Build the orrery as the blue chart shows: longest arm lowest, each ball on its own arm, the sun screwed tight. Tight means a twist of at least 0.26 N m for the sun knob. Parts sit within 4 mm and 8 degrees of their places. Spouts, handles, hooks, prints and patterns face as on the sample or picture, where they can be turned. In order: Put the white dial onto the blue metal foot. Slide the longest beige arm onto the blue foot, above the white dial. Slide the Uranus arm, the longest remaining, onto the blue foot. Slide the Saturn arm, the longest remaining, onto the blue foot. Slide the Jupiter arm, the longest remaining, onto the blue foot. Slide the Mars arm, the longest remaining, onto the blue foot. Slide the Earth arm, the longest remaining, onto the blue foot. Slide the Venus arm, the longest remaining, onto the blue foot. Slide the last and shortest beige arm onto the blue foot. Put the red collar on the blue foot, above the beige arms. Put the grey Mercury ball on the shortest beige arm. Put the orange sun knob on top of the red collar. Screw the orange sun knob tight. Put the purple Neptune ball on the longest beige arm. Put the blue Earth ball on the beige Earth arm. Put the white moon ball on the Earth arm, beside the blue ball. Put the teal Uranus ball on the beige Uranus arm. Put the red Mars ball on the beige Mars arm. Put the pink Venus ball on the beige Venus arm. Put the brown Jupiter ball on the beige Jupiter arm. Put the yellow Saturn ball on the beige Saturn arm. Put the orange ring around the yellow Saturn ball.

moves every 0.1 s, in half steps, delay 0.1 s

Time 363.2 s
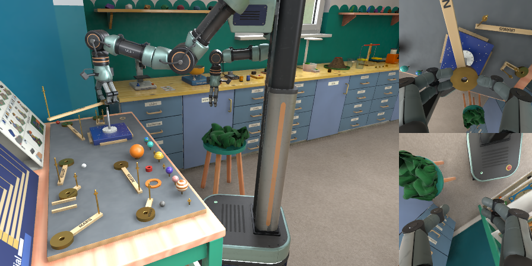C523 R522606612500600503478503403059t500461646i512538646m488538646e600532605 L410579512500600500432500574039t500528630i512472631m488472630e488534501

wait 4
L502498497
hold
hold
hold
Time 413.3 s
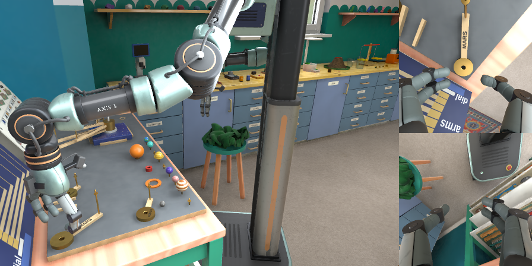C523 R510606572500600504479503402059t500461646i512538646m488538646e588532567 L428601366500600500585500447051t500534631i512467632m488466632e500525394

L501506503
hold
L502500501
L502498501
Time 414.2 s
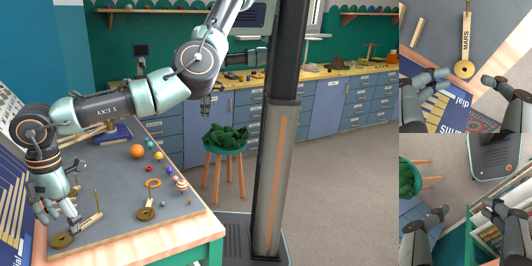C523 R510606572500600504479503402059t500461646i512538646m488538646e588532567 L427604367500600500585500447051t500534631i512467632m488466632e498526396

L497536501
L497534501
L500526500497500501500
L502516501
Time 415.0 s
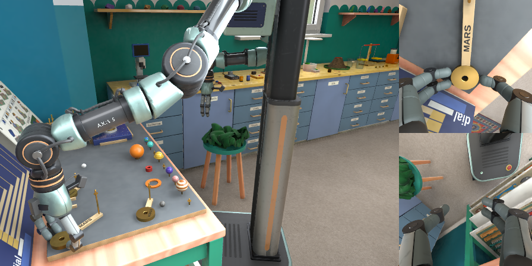C523 R510606572500600504479503402059t500461646i512538646m488538646e588532567 L427614366500600500585500447042t500530630i512471631m488471631e493527401

Lt500492497i500504498m500502498
Lt500485494i500508496m500507496
Lt500482491i500513494m500512494
Lt500484492
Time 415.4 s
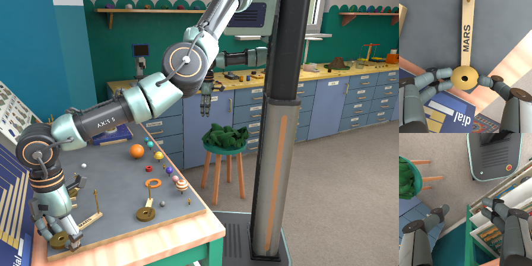C523 R510606572500600504479503402059t500461646i512538646m488538646e588532567 L426614366500600500585500447039t500528630i512471631m488472631e492527401

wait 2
L502492501
L503484502
L504472505500506500500
L507466516500514500500
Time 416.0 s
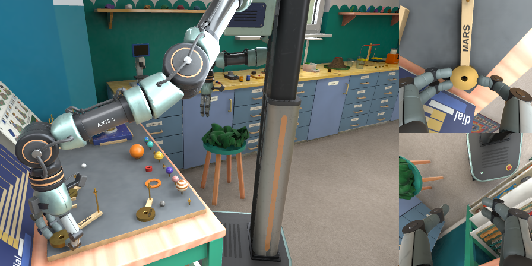C523 R510606572500600504479504402059t500461646i512538646m488538646e588532567 L427612367500600500585500447039t500527630i512471631m488472630e493527400

L513460532500530500500
L521458550500544500500
L529456564500560500500
L532458574500570500500
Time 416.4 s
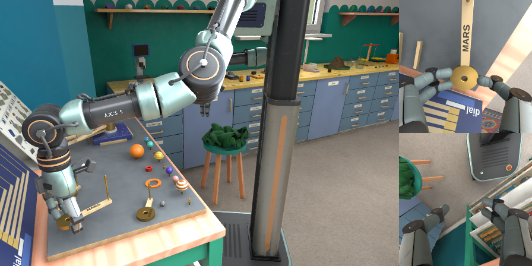C523 R510606572500600504479504402059t500461646i512538646m488538646e588532567 L429605374500600499569499428039t500527630i512471631m488472630e502528397

L532458578502574501500
L532454583502578501500
L532454583501578498500
L532456583501576498500
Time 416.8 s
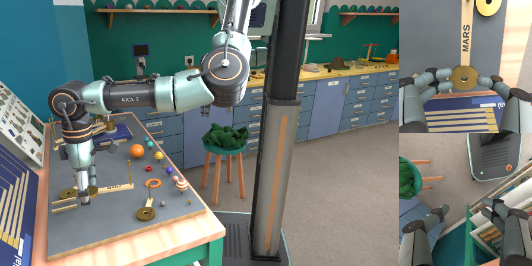C523 R510606572500600504479504402059t500461646i512538646m488538646e588532567 L436597390499600500523500403039t500527630i512471631m488472630e514528393

L532456583501576498500
L533456581500576500500
L533456581500576500500
L533456581501576498500
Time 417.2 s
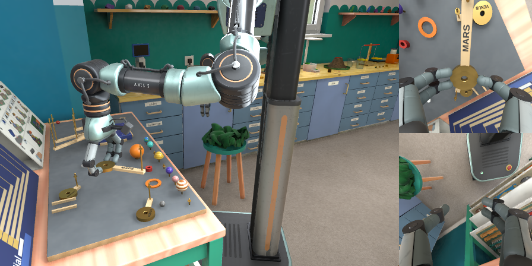C523 R510606572500600504479504402059t500461646i512538646m488538646e588532567 L443587408500600499464499407039t500527630i512471631m488472630e521530393

L532456583501576498500
L530460577501572498500
L528466566500562500500
L521472550500548500500
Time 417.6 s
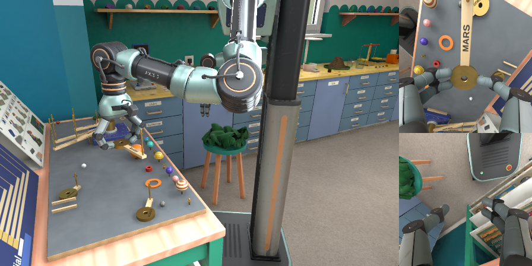C523 R510606572500600504479503402059t500461646i512538646m488538646e588532567 L449579423500600499423499436039t500527630i512471631m488472630e523535400

L516480535500534500500
L507488523501522498500
L504494512
hold
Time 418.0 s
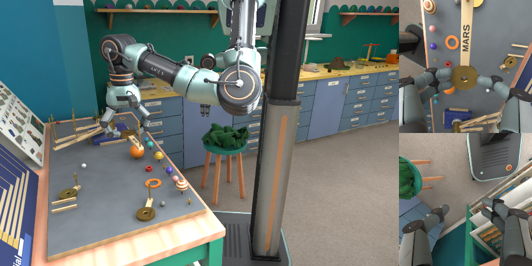C523 R510606572500600504479503402059t500461646i512538646m488538646e588532567 L451577429500600500413500451039t500527630i512471631m488472630e524538404

hold
hold
B502498496
B506493485
B513485469
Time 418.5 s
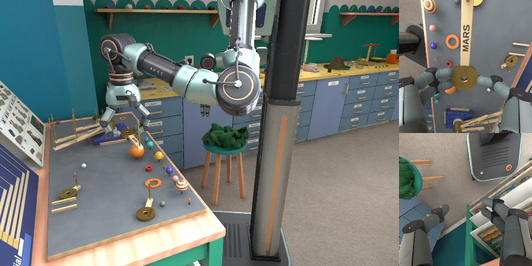C523 R511606574500600504478504403059t500461646i512538646m488538646e588532567 L450577431500600500412500452039t500527630i512471631m488472630e521539406

B520477452
B526470440
B530465430
B531464427
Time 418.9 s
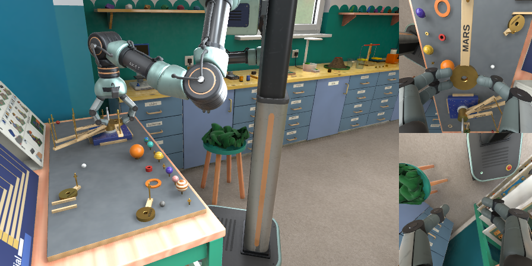C523 R513606588500600504465504406059t500461646i512538646m488538646e589532571 L433577455500600500407500464039t500527630i512471631m488472630e505539418

B530463425
B527466432
B524471441
B519478453
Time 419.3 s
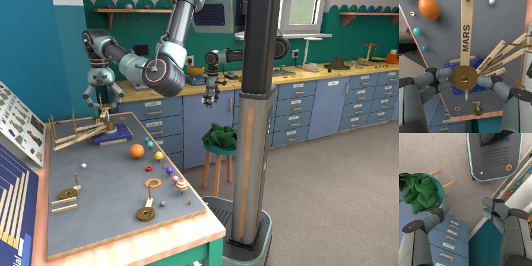C523 R521606612501600503445503416059t500461646i512538646m488538646e592532579 L414577500501600499401500485039t500527630i512471631m488472630e472539450

B513485468
L501498494502500501500 B506493485
hold
hold
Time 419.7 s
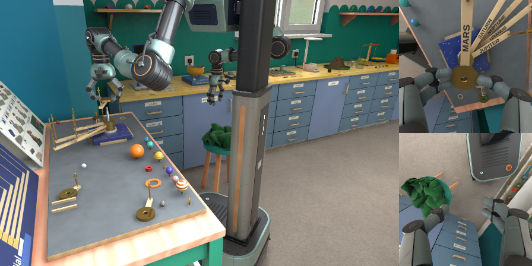C523 R524606618501600503440503420059t500461646i512538646m488538646e593532580 L410577513500600499400500491039t500527630i512471631m488472630e466539459

hold
hold
hold
hold
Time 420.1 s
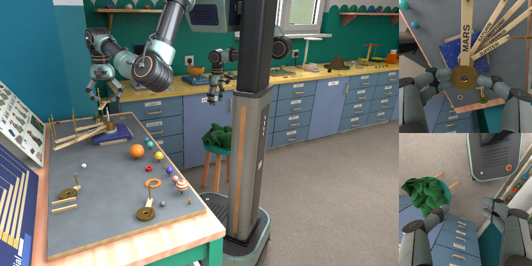C523 R524606617501600503441504420059t500461646i512538646m488538646e593532580 L411577511500600500400500491039t500527630i512471631m488472630e466538458

hold
hold
L498502499
L496504502
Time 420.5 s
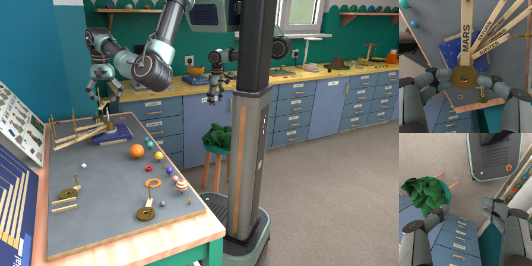C523 R524606617502600503440503420059t500461646i512538646m488538646e593532580 L410577511500600500400500491039t500527630i512471631m488472630e466538459

L493506503
L496506502
L497506501
L500504500
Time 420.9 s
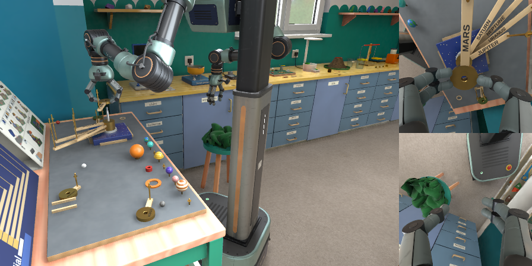C523 R524606617502600503441503420059t500461646i512538646m488538646e593532580 L409578512500600500400500491039t500527630i512471631m488472630e466539460

L500502500
hold
hold
hold
L504506500500502500500t500484492i500514494m500512496
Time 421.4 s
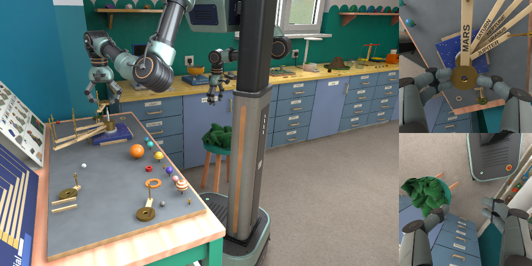C523 R524606617502600503441503420059t500461646i512538646m488538646e593532580 L409579512500600500400500491039t500527630i512471631m488472630e467540461

L506512501500504500500
L506518501500504500500
L504518500
L504520500
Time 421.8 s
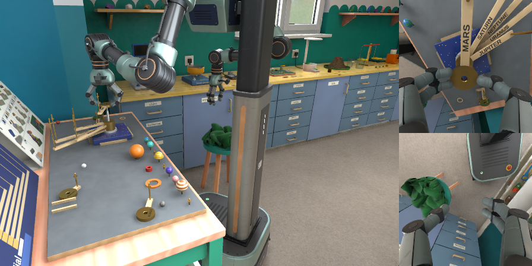C523 R524606617502600503441503420059t500461646i512538646m488538646e593532580 L410582512500600500400500493039t500527630i512471631m488472631e468540461

L502520501
L502530501
L502540501
L502548501
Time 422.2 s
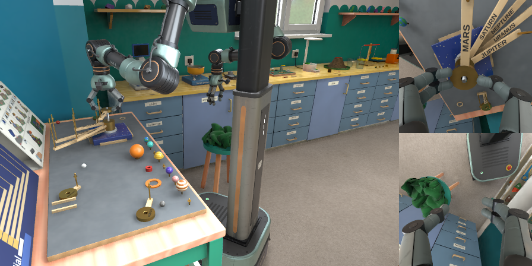C523 R524606617501600503441503420059t500461646i512538646m488538646e593532580 L410589512500600500400500493039t500527630i512471630m488472631e472543464

L503546499
L501534498
L502520501
L502508501
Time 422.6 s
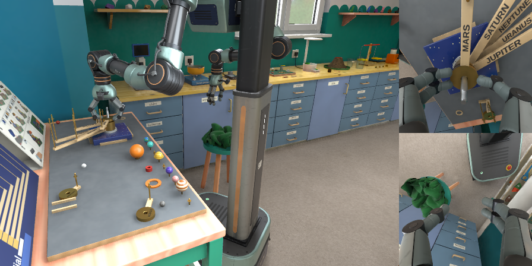C523 R524606617501600503441503420059t500461646i512538646m488538646e593532580 L410597512500600500400500493039t500527630i512471630m488472631e474544466

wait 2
L501500498t500491496i500507497m500506498
Lt500500501i500501500m500501500
Lt500502500i500499500m500499500
Lt500503500i500497500m500497500
Li500497501
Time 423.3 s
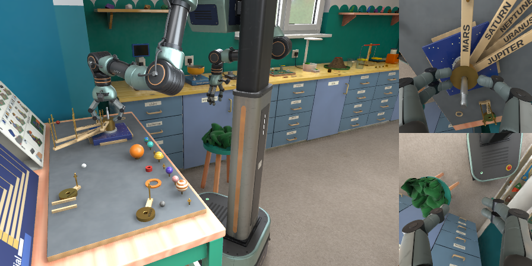C523 R524606617501600503441503420059t500461646i512538646m488538646e593532580 L410597512500600500400500493042t500529630i512470631m488471631e475544466

hold
Lt500501500i500500499
Lt500502500i500501499
L502492501
L502484501
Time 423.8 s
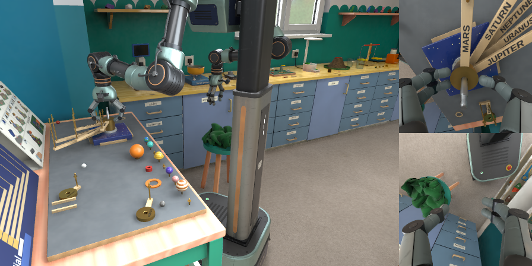C523 R524606617501600503441503420059t500461646i512538646m488538646e593532580 L410598512500600500400500493045t500531630i512468630m488469631e475544466

L500476504
L499472509
L497472524500496500500
L495472546500492500500
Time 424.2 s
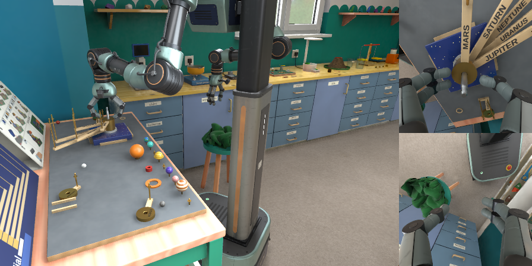C523 R524606617501600503441503420059t500461646i512538646m488538646e593532580 L410594512500600500400500493046t500532630i512469630m488469631e474544466

L493476557500492500500t500502502i500498502m500498502
L495482551500494500500
L496490542500494500500
L496492542500492500500
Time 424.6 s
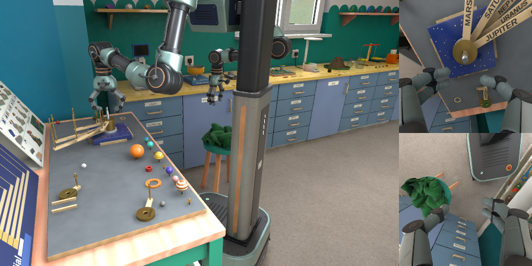C523 R524606617501600503441503420059t500461646i512538646m488538646e593532580 L408589523500600500401500488050t500534631i512467632m488467632e473549481

L488496554500490500500
L476500574500488500500
L461510591500484500500
L446520596500482500500
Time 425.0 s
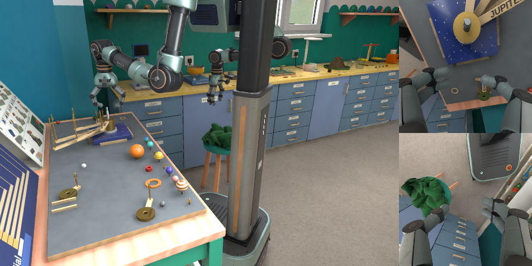C523 R524606617501600503441503420059t500461646i512538646m488538646e593532580 L405589535500600500402500480051t500534632i512466632m488467633e470549500

L435530591499482502500
L428536580499484502500
L429540567502484501500
L433540555502486501500
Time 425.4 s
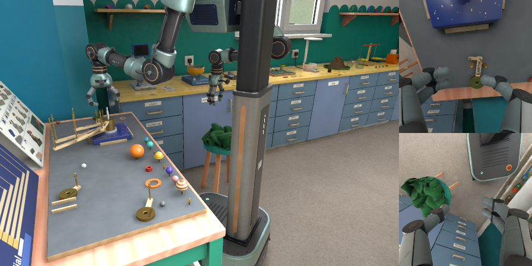C523 R524606618501600503441503420059t500461646i512538646m488538646e593532580 L391596554501600499405500468051t500534632i512466632m488467633e457543516

L447534540502488501500
L464524527501492503500
L483514513
L495508504
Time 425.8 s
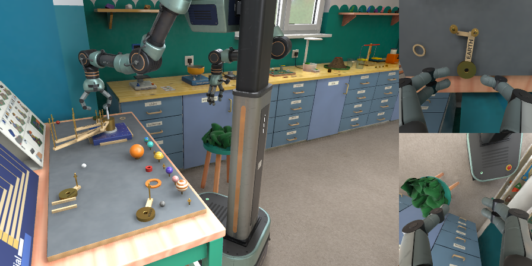C523 R524606617502600503441503420059t500461646i512538646m488538646e593532580 L381602561501600500408500462051t500534632i512466632m488467633e450538521

L498504499
hold
L501500498
hold
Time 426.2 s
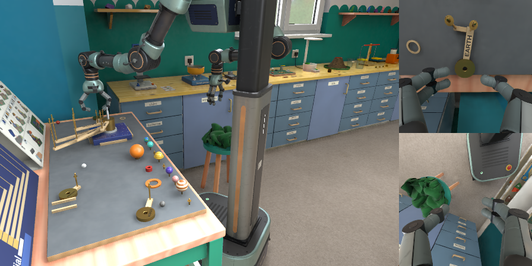C523 R524606617501600503441503420059t500461646i512538646m488538646e593532580 L380603562500600500408500462051t500534632i512466632m488467633e449537522

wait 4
L502500497
hold
hold
hold
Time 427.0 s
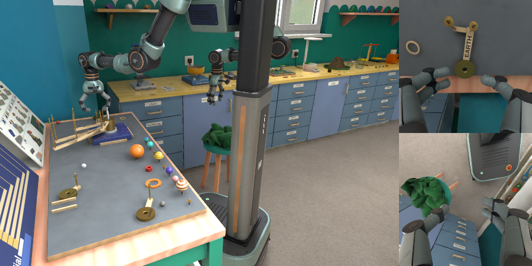C523 R524606617501600503441503420059t500461646i512538646m488538646e593532580 L380604561500600500408500462051t500534632i512466632m488467633e449537522

L501510498
L501522498500498500500
L501536498
L500540500
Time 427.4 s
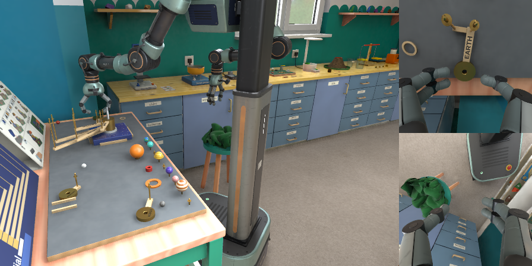C523 R524606617501600503441503420059t500461646i512538646m488538646e593532580 L380607561500600500408500461051t500534632i512466632m488467633e449537522

L503536499
L503522499t500495498i500505498m500504498
L501510498t500488498i500512498m500512498
L500504500i500512499
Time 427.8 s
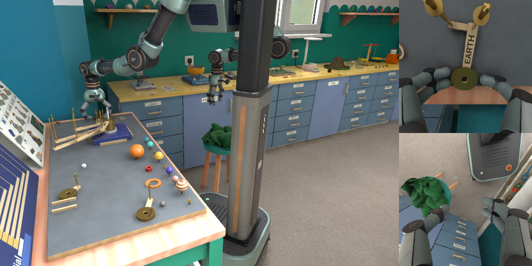C523 R524606617501600503441503420059t500461646i512538646m488538646e593532580 L380613561500600500408500461046t500532631i512469631m488469632e447536522

Lt500498499i500505500m500497500
Lt500493496i500503498m500505497
Lt500486493i500508495m500510495
Lt500484493i500510495m500513495
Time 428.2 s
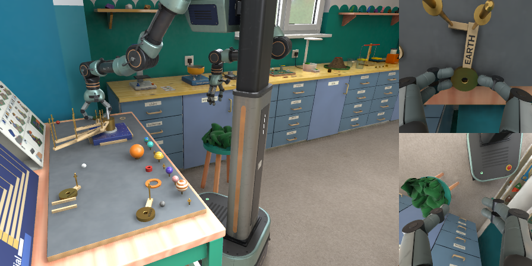C523 R524606617501600503441503420059t500461646i512538646m488538646e593532580 L380614561500600500408500461039t500528630i512473631m488471631e447536523

Lt500487496i500509497m500511497
hold
Lt500487495i500510496
L503492499m500512496
L501484498
L502474497500492500500i500511496
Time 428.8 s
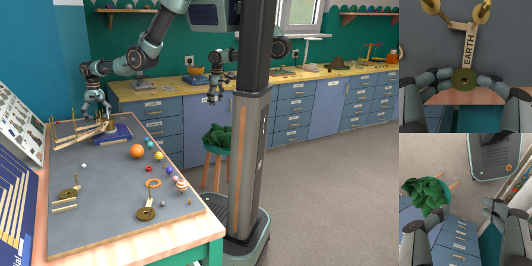C523 R524606617502600503441503420059t500461646i512538646m488538646e593532580 L380613561500600500408500461038t500527630i512473631m488471631e447536522

L505468491500482500500t500486494
L509462485500466500500
L514462478500450500500t500485493i500513495m500514495
L517462473500434500500t500484492i500513494
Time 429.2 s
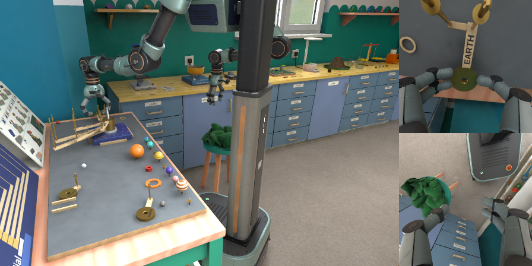C523 R524606617502600503441503420059t500461646i512538646m488538646e593532580 L382607559500600500416500446038t500527630i512472631m488471631e449538521

L519466469500426500500
L520466468500426500500
L520466468500424500500
L519466469500424500500
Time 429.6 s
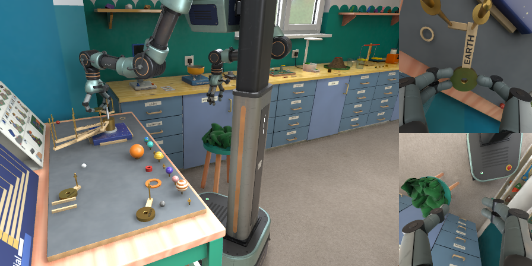C523 R524606617502600503441503420059t500461646i512538646m488538646e593532580 L385600553500600500453500412038t500527630i512473631m488471631e454542516

L519466469501422498500
L520466468501424498500
L520466468500424500500
L520466468500424500500
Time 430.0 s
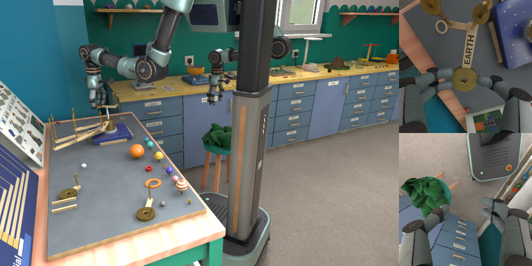C523 R524606617502600503441503420059t500461646i512538646m488538646e593532580 L389594547500600500506500400038t500527630i512473631m488471631e458545510

L519466469500424500500
L519468469500422500500
L519470469498422499500
L520474468499424497500
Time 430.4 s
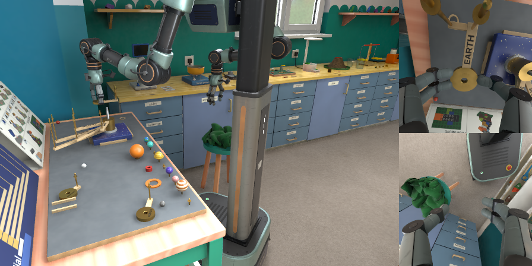C523 R524606617502600503441503420059t500461646i512538646m488538646e593532580 L392587541499600500556500417038t500527630i512473631m488471631e460546504

L522476469501424498500
L520480468500424500500
L520482468500422500500
L519484469500422500500
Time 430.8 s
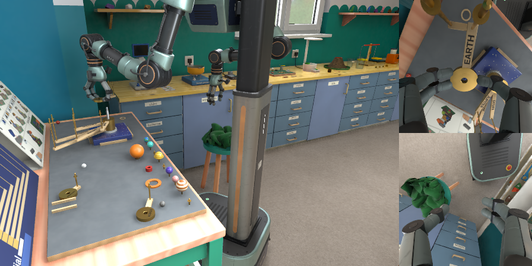C523 R524606617502600503441503420059t500461646i512538646m488538646e593532580 L396583535500600500591500458038t500527630i512473631m488471631e462547497

L520488470500424500500
L520490470500424500500
L519492469500424500500
L519492469500424500500
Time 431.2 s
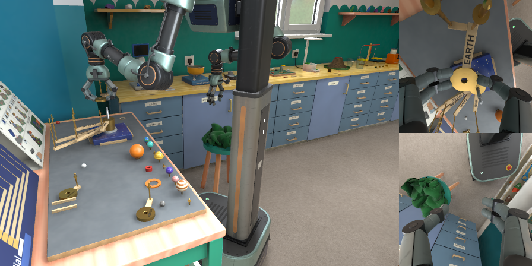C523 R524606617502600503441503420059t500461646i512538646m488538646e593532580 L400581529500600500599500510038t500527630i512473631m488471631e464548489

L520494468500422500500
L520494468500424500500
L520494468500424500500
L519492469500422500500
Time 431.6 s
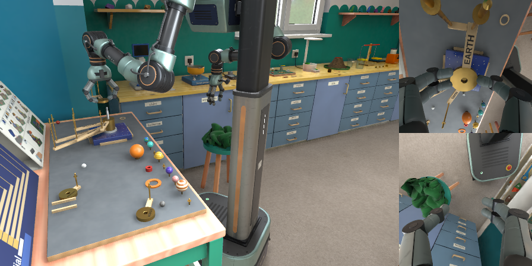C523 R524606617502600503441503420059t500461646i512538646m488538646e593532580 L404580522500600500580500560038t500527630i512473631m488471631e465546480

L519492472501424498500
L520494470501424498500
L519494469500426500500
L517494473500432500500
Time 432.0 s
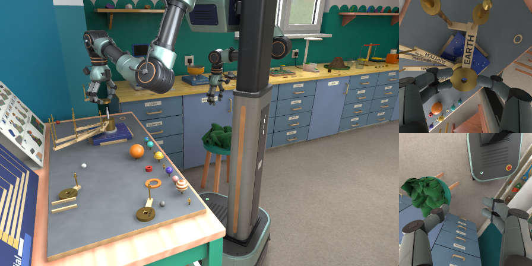C523 R524606617502600503441503420059t500461646i512538646m488538646e593532580 L408579516500600500538500593038t500527630i512473631m488471631e466543469

L516494477500442500500
L512494484500458500500
L508496491500474500500
L503500495500488500500
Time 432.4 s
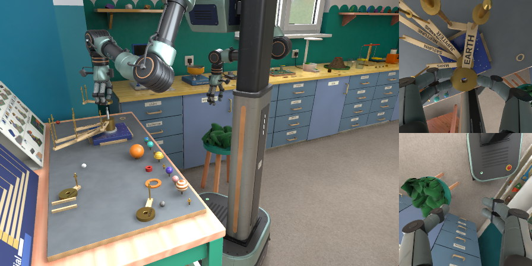C523 R524606617501600503441503420059t500461646i512538646m488538646e593532580 L410578511500600500501500600038t500527630i512473631m488471631e467539459

L501504498
hold
L502500501
hold
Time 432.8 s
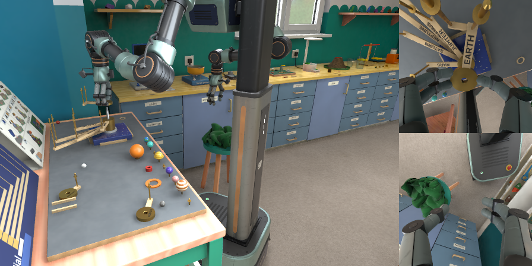C523 R524606617502600503441503420059t500461646i512538646m488538646e593532580 L410579511500600500499500600038t500527630i512473631m488471631e467539459

hold
L502498501500498500500
hold
L500506504500500500500
L500514507
L500520507
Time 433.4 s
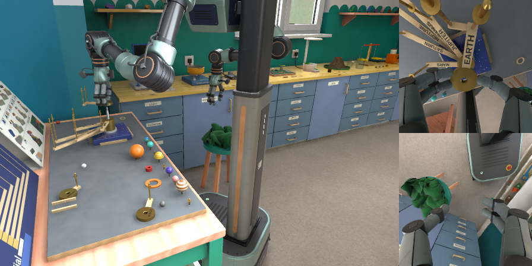C523 R524606617501600503441503420059t500461646i512538646m488538646e593532580 L410580511500600500498500600038t500527630i512473631m488471631e468539460

L501522503
L501524498
L503528499
L502540501
